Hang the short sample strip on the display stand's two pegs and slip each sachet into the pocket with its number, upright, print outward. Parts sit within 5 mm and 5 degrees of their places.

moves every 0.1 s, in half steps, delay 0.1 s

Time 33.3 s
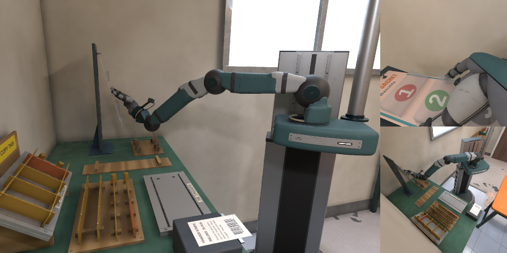C514 R410534541424441472468497595060t516496624i515598625m506545563e524518499

R484502495501500494500
R477504491502500492500
R474504489502500492500
R473506491502500492500
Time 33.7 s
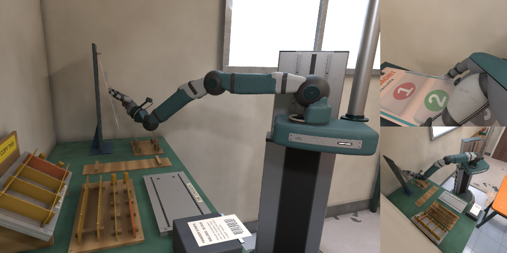C514 R407535540422444472468497595061t515496624i515598625m506545563e524520498

R473504491502500492500
R473504491502500492500
R476502490504500493500
R483502493504500493500
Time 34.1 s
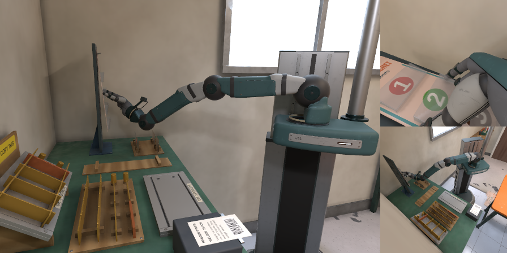C514 R401536538420448471467497595061t515496624i515598625m506545563e523525496

hold
R498500499
hold
R500500500500500500500
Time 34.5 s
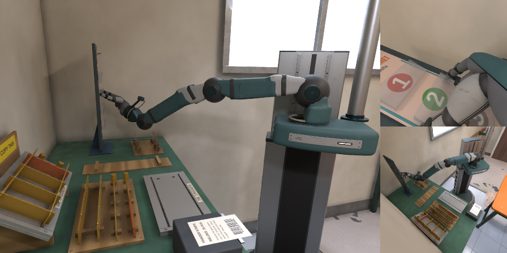C514 R399537537418451470468496595061t515496624i515598625m506545563e523526496

Rt500507501i500493501
Rt501500500i499500500
Rt500498500i500502500
Rt500496500i500504500
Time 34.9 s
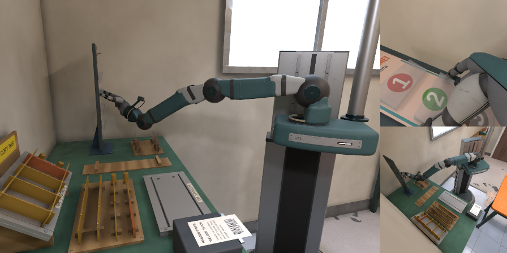C514 R399537537418451470468496595062t515495624i515599625m506545563e523526496

hold
hold
Rm500499503
Rm500499507
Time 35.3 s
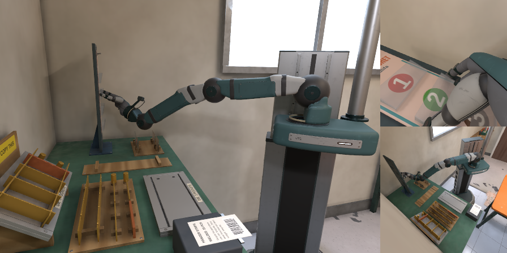C514 R399537537418451470468496595068t515491624i515603625m506545563e523526496

R508496502
R524490507500502500500
R542484515499504497500m500500503
R554484522501508491500m500500504
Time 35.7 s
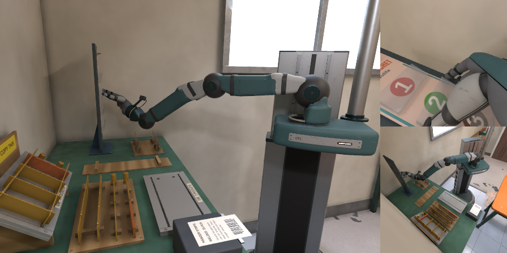C514 R402536538418451471469497595067t515491624i515603625m506544569e523522496

R557496526505512480500
R550514525508514466500m500500503
R547530518513514454500
R552542514514514448500
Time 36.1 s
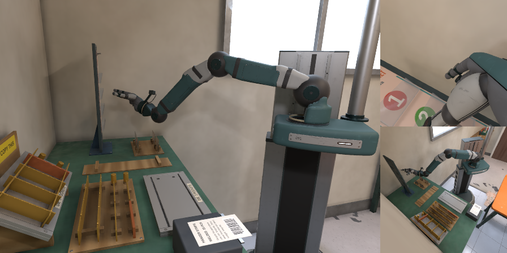C514 R414537544408469477477498597067t515491624i515603625m506544574e527501499

R561550510513510445500
R572552503514508444500
R584552496514504444500
R595554488513502443500
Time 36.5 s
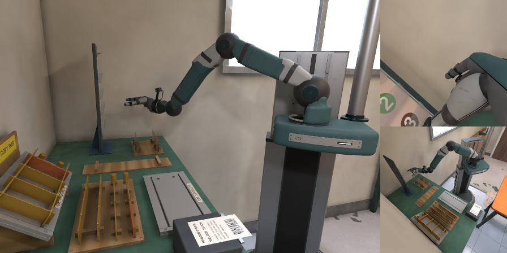C514 R428549546402509483483496598067t515491624i515603625m506543574e534484500

R603554482512498444500
R607550475511496446500
R606548469508494451500
R602548467506492455500
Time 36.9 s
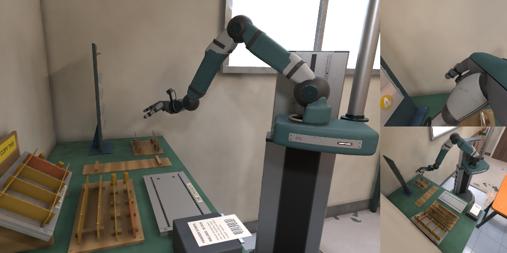C514 R450562542413547485480495598067t515491624i515603625m506543574e544469498

R590552469504492461500
R567554472501492470500
R541554478500494479500
R517550487
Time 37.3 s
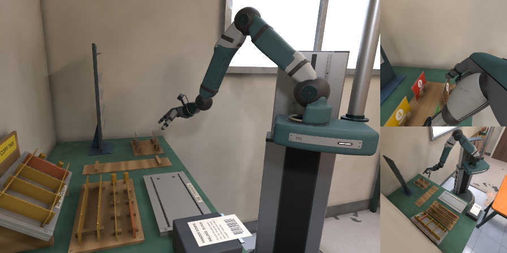C514 R468573535428567482474498597067t515491624i515603625m506543574e550463496

R504538493500498496500
R499518497
hold
hold
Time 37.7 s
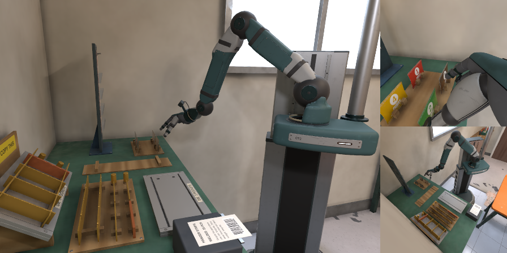C514 R469580534431570481473499596067t515491624i515603625m506543574e547466498

hold
R489514498
R480526495497498501500
R475530492
R479528492497498501500
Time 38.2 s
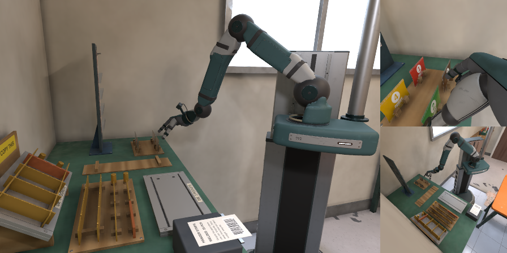C514 R467582534431569481472499596067t515491624i515603625m506543574e545468498

R482526494
R484522495
R490514497
hold
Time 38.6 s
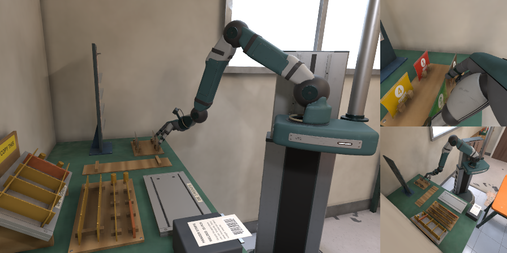C514 R463588532431569479471501596067t515491624i515603625m506543574e541474499

R500498500500500500500
hold
R500500500t500506500i500493501
Rt500513501i500486501
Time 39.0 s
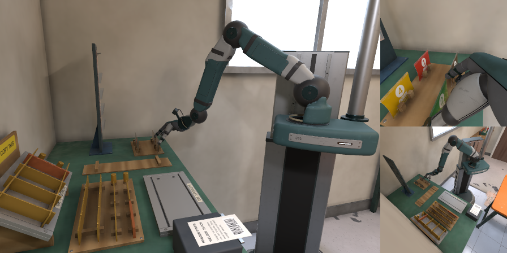C514 R463588532431569479471501596067t515491624i515602625m506543574e541474499

Rt500512500i500487500
Rt500510500i500490500
Rt500499500i500501500
Rt500503501i500497501m500500498
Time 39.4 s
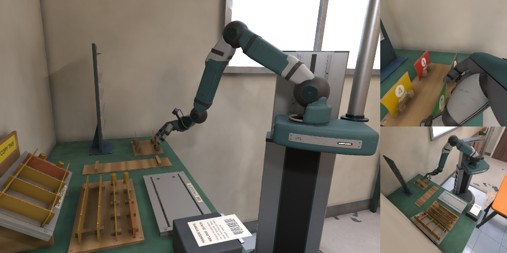C514 R463588532431569479471501596050t515502624i515591625m506543574e541474499

Rt500507501i501493501m500500497
Rt500508501i501492501m500500497
R500496500t500509500i500491500m500500497
R500480500i500491500m500500497
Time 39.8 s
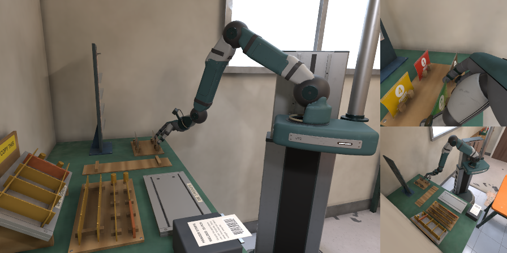C514 R463588532431569479471501596050t515502625i515590626m506544571e541474499

R498460499t500509500m500500497
R492440502501500503500t500510500i500491500m500500497
R483428506500500504500t500510500i500490500m500500497
R461422512498502508500
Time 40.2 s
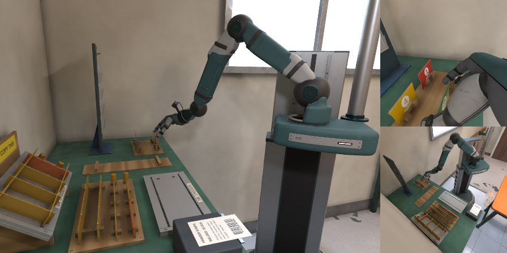C514 R461579533430568479471500596046t515505625i515587626m506544567e544469497

R439420518496504514500m500500497
R422416522496504519500
R416410525497504521500
R417406523496504523500t501510500i501491500m500501498
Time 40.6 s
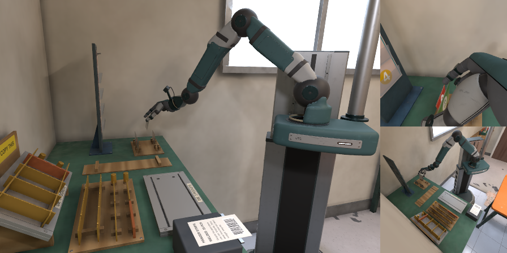C514 R450564536424561479473500596045t515505625i515587626m506544564e547464494

R419402520494504522500
R424398516494504522500
R427396513494502522500
R432398509494502522500
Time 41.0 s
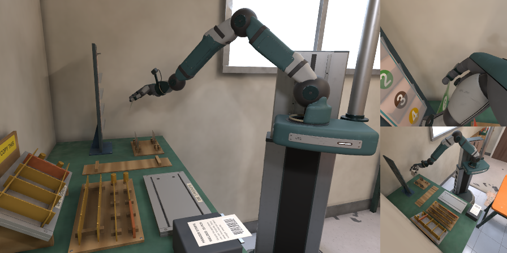C514 R430539540413545479476500597045t515505624i515587625m506545563e546464493

R434404506495500520500
R435422497495498516500
R436444491496498511500
R443470487498496508500
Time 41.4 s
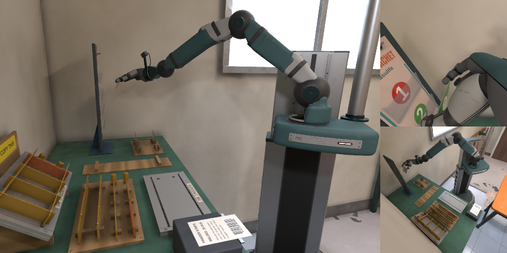C514 R415520540409534477476501597045t516505624i515587625m506545563e544466492

R454490487
R475498492499498502500
hold
hold
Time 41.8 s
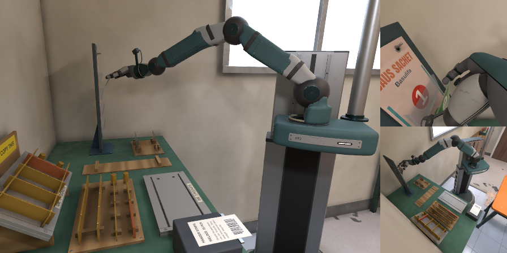C514 R407518538408531475474501597045t516505624i515587625m506545563e539472492

hold
R485500498501498494500
R471500497504496489500
R473510498506496485500
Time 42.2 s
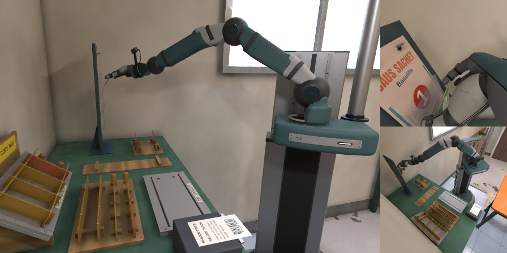C514 R406518538409532475473501596045t516505624i515587625m506545563e539472492

R482520499505496484500
R488526497503496488500
R488530497503496490500
R486532496504496493500
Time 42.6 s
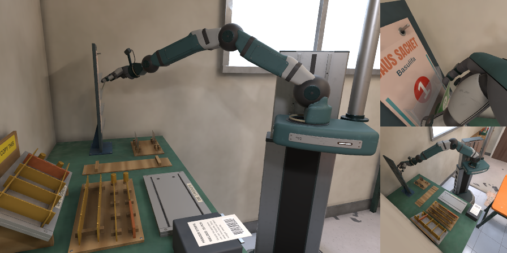C514 R402523538414543473470501595045t516506624i515587625m506545563e535477493

R485528494503498495500
R490518497
Rt500509499i500492499
Rt499507499i500494499
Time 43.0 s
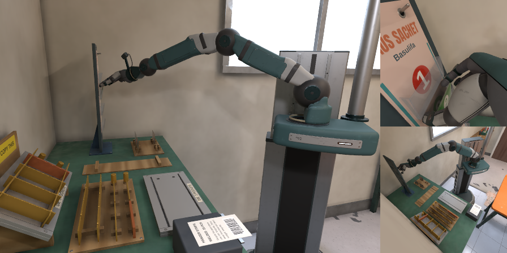C514 R400527537416546472469500595036t517512625i516580626m506545563e533481493

Rt498504500i499497500m500500501
R500504500498500499500t498498500i499503500m500499504
R500502500m500499506
R500500500m500499507
Rm500500506
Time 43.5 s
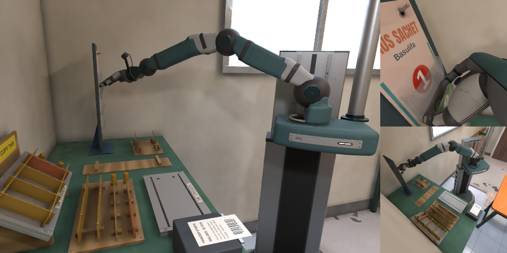C514 R400527537416546472469500595035t516511624i516578625m506544566e533482493

R501500498500500500500
Rm500500502
Rt500498500i500505500m500500501
Rm500500501
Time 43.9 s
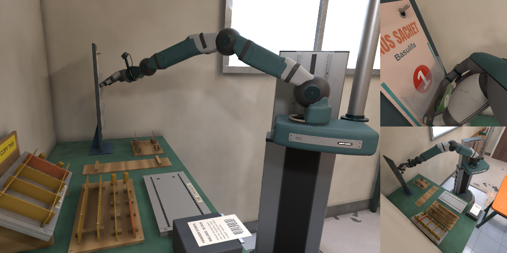C514 R400527537416546472469500595036t515511624i516580625m506544572e533481493

R500498500
R502498501i499504500m500500502
R502498501t500499500i499504500
hold
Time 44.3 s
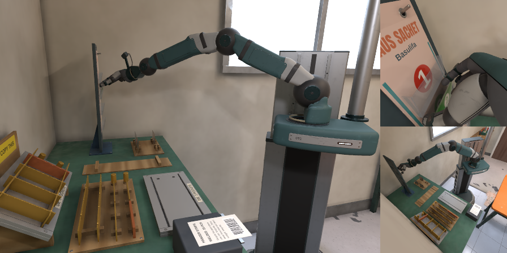C514 R400526537416546472469500595039t515509624i516583625m506543573e533481493

Ri499503500
R500500500i499503500
R503498499
R505496499i499502500
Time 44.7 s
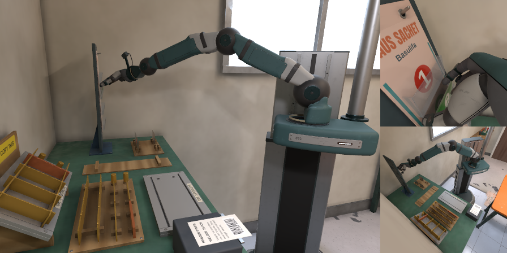C514 R400526537416546472469500595041t515508624i515585625m506543574e533481493

R507492500
R509490501
R513486501i500499500
R517486503i501498500
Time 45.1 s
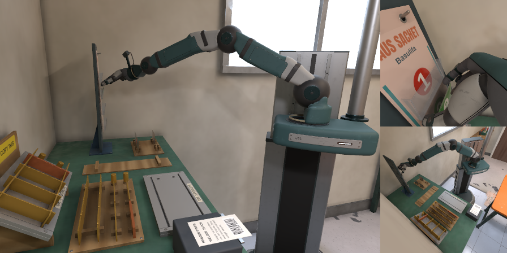C514 R401525537416546472469500595042t515508624i514587625m506543574e534479493

R519484507500502500500
R523486509
R522488506
R520492505501502498500
